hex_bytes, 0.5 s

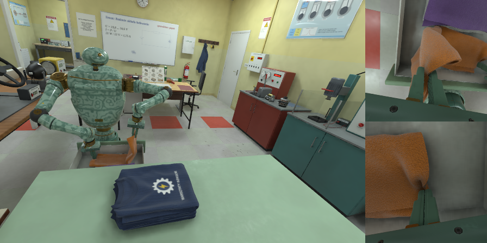R -544 801 965, 9 99 10, -96 11 -25, 0. L -268 609 1003, -13 99 -3, -96 -13 -23, 9. Base. Camera 1459, 5 41 91, 99 -13 0

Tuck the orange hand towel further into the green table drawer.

7FD8097F77FD7FE803E1B800800800800800800F4C800800800
